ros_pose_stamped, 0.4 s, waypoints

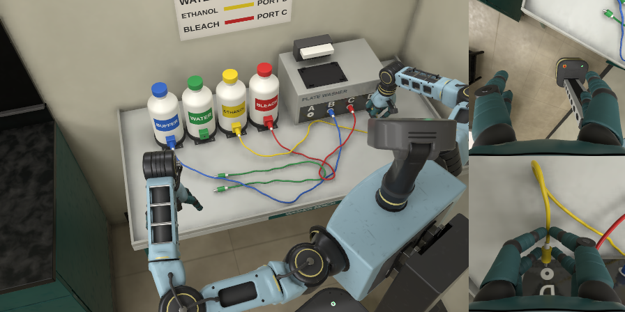R 435 -531 51, 3 -1 -100, 41 91 0, 1, tips 18 -7 132, 19 11 132, -19 13 130, -19 -14 130. L 409 365 316, 0 0 -100, 0 -100 0, 112, tips 19 66 131, 19 -66 131, -19 -66 131, -19 66 131. Base. Camera -165 574 1325, 50 -35 -79, -62 -79 -4
right_pose: {position: {x: 0.4354, y: -0.5311, z: 0.0514}, orientation: {x: 0.211, y: 0.977, z: -0.002, w: 0.018}}
right_gripper: {position: 0.0013}
right_thumb: {thumb_x: 0.0178, thumb_y: -0.0069, thumb_z: 0.1317}
right_index: {index_x: 0.0186, index_y: 0.0106, index_z: 0.1316}
right_middle: {middle_x: -0.0186, middle_y: 0.0126, middle_z: 0.1304}
right_ring: {ring_x: -0.0186, ring_y: -0.0141, ring_z: 0.1303}
left_pose: {position: {x: 0.4093, y: 0.3653, z: 0.3163}, orientation: {x: -1.000, y: 0.000, z: 0.001, w: 0.001}}
left_gripper: {position: 0.1117}
left_thumb: {thumb_x: 0.0186, thumb_y: 0.0661, thumb_z: 0.1310}
left_index: {index_x: 0.0186, index_y: -0.0661, index_z: 0.1310}
left_middle: {middle_x: -0.0186, middle_y: -0.0661, middle_z: 0.1310}
left_ring: {ring_x: -0.0186, ring_y: 0.0661, ring_z: 0.1310}
base: {forward: 0.0000, left: 0.0000, turn_left: 0.000}

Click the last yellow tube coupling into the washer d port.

right_pose: {position: {x: 0.4492, y: -0.5357, z: 0.0532}, orientation: {x: 0.209, y: 0.978, z: -0.003, w: 0.021}}
right_gripper: {position: 0.0004}
right_thumb: {thumb_x: 0.0182, thumb_y: 0.0268, thumb_z: 0.1069}
right_index: {index_x: 0.0186, index_y: -0.0351, index_z: 0.0921}
right_middle: {middle_x: -0.0186, middle_y: -0.0304, middle_z: 0.0957}
right_ring: {ring_x: -0.0186, ring_y: 0.0286, ring_z: 0.0959}
left_pose: {position: {x: 0.4098, y: 0.3659, z: 0.3159}, orientation: {x: -1.000, y: 0.000, z: 0.001, w: 0.000}}
base: {forward: -0.0001, left: 0.0000, turn_left: 0.000}
